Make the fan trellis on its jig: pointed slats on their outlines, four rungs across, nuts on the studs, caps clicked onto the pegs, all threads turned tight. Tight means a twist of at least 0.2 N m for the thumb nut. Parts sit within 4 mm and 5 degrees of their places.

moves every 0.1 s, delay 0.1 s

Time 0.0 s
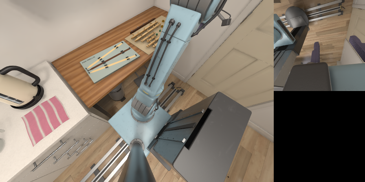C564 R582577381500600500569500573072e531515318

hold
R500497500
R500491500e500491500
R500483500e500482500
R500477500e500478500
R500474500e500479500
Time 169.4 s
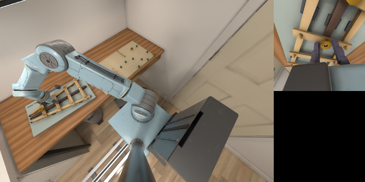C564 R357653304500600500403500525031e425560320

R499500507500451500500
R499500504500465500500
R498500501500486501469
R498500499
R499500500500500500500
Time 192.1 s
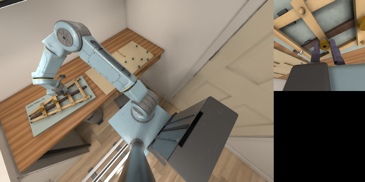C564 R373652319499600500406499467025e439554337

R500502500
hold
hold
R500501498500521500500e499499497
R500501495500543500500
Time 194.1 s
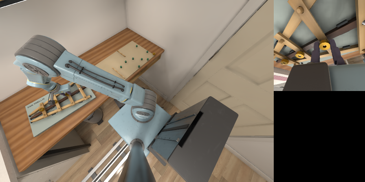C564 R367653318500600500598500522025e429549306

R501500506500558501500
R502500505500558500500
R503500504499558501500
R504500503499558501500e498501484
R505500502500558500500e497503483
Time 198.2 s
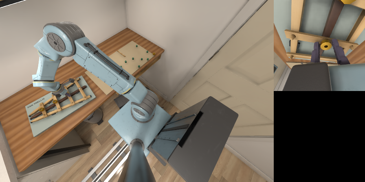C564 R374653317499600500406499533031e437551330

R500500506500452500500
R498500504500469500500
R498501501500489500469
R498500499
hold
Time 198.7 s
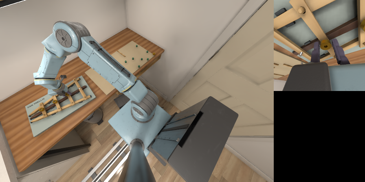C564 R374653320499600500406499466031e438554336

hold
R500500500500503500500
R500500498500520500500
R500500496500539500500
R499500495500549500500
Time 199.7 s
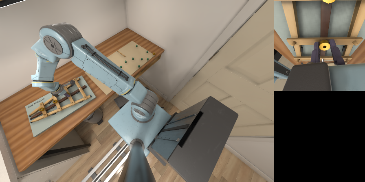C564 R372653316499600500429499570025e435550325

R494500498500558500500
R494500500499559500500
R494500501499559500500
R494500502499559500500
R495500503499558500500
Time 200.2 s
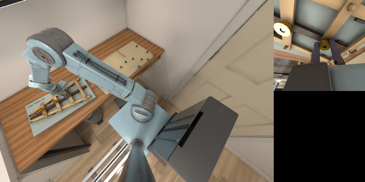C564 R369653316499600500531500595025e432549315

R496500504499558500500
R497500505499558500500
R498500505499558501500
R500500505500558501500
R501500506500559500500
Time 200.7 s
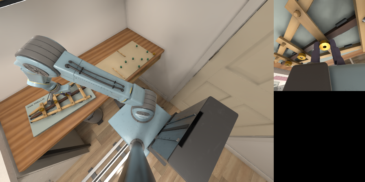C564 R367653319500600500599500514025e429550305

R502500505499559500500
R503500504500558501500
R504500503500558501500
R505500502499558501500
R505500501499556501500
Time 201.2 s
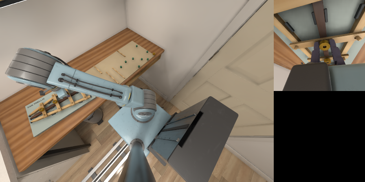C564 R369654322500600500555500417025e426551294

R505499500500553500500e498503482
R503499499500538500500
hold
R499500500500503501500
R499500500
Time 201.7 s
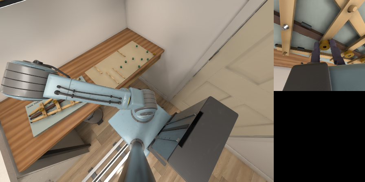C564 R371653322500600500482500402025e425553286

R500500500500500500500
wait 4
R500500500500500500500
hold
hold
hold
R500500500500500500510
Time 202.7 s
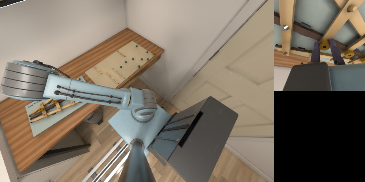C564 R371654322499600500481500402025e425553286

R500500500500500500506
hold
hold
R500500500500499500500
R500499501500496500500
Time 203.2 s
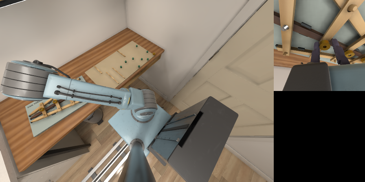C564 R371654322499600500481500402031e425553286

R499499502500488500500
R496499502500471500500
R494500501500456500500
R493500499500447500500
R493500497500444500500
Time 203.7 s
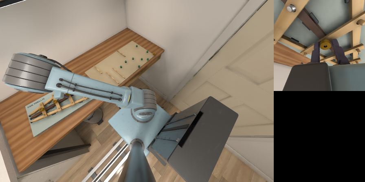C564 R370653322499600500532500405031e426551291

R493500496501442500500
R495500494501441500500
R497500493500442500500
R498500493500442500500
R499500493501443500500
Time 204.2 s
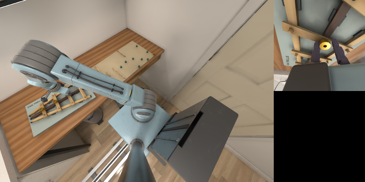C564 R367653319499600500599501487031e428550302

R501500492501443500500
R503500492500442499500
R505501494500443499500
R506501495501443500500
R507500496501442500500
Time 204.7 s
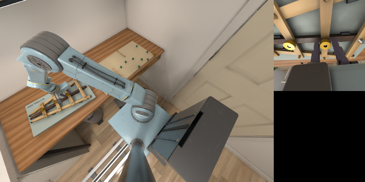C564 R368653316500600500557500582031e430549311

R508500497500443500500
R508500499500442500500
R508500501500442500500e508502524
R507500503500443500500
R506501505500445500500
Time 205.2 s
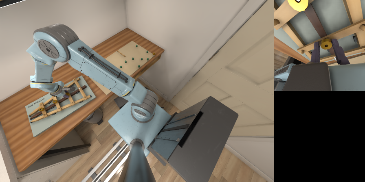C564 R372653315499600500451500587031e434549321

R505500505501446500500
R504500506501446500500
R503500507500447500500
R502501507500449500500
R500501506500452500500
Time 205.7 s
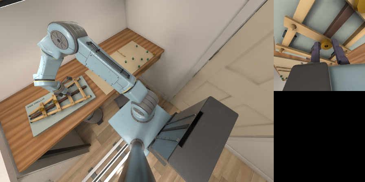C564 R374653318499600500400499503031e438551332

R498500503500469500500
R498500501500489500469
R498500499
R499500500
hold
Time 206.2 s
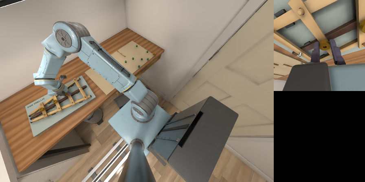C564 R374653319499600500406499467026e438554336

R500500501500503500500
R500500499500519500500
R500501496500539500500
R500501495500550500500
R499501495499553500500
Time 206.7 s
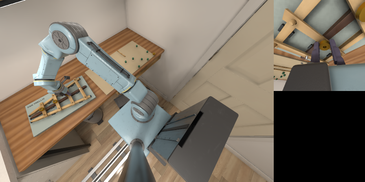C564 R373653318499600500400499506025e437552333

R498500495499554500500
R497500496500556500500e495496484
R496500497500557500500e494497484
R496500498499558500500
R495500499499559500500
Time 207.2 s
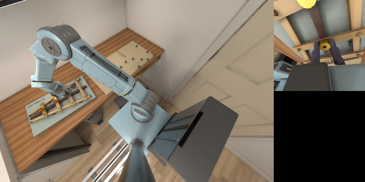C564 R371653316499600500455499589025e435550324

R495500500499559499500
R496500500499548499500
R498500500500533500500
R499500500500523500500
R499500500499520500500
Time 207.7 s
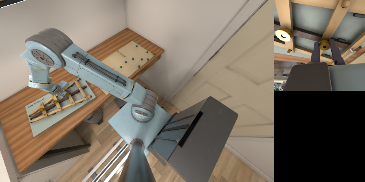C564 R369654316499600501538500592025e432549315

R499500500499520500500
R499500500499520500500
R499500501499530500500
R498500503499545500500
R498500504499555500500
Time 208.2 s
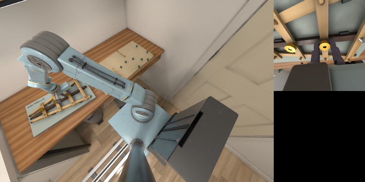C564 R368654317499600501578500563025e430549310

R499500504499558500500
R500500505499559500500
R501500505499558501500
R503500504499559501500
R504500504499558501500
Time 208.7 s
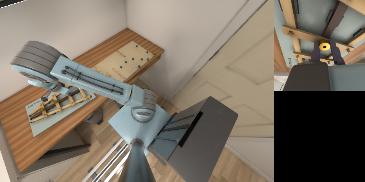C564 R368654320500600500591500459025e428550301

R505500503499559500500
R505500502500559500500
R505500501500556500500e498502482
R505500500499553500500e499503483
R503499499499538501500e499503486
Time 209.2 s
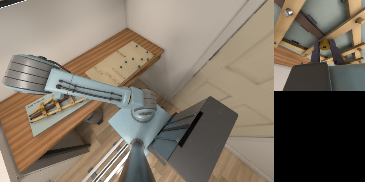C564 R371654322500600500505500400025e426552290

R501499499500516501500
hold
hold
R499499500500500500510
R499499500500500500506
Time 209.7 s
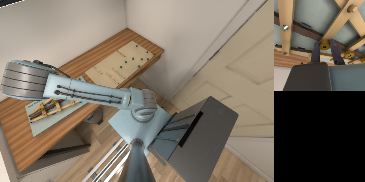C564 R371654322499600500481500402026e426552286

R500500500
hold
R500500500499499500500
R500500501500496500500
R500500503500490500500
R497500502500473500500
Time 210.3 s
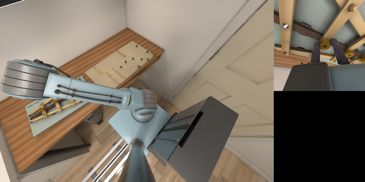C564 R371653322499600500483500401031e426552287

R494500501500457500500
R493500499501448500500
R493500498501444500500
R494500496500442500500
R495500494500442500500
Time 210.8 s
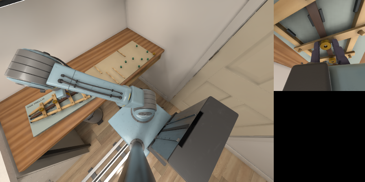C564 R369653322499600500559501419031e427551295

R496500493501442500500
R497500492501443500500
R499500492500442499500
R501500492500442499500
R503500493500443500500
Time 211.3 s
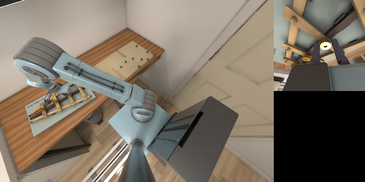C564 R367653318499600500599501517031e428550305

R505500494501443500500
R506500495501443500500e506498520
R506501495500442500500
R508501498500443500500
R508500499500443500500
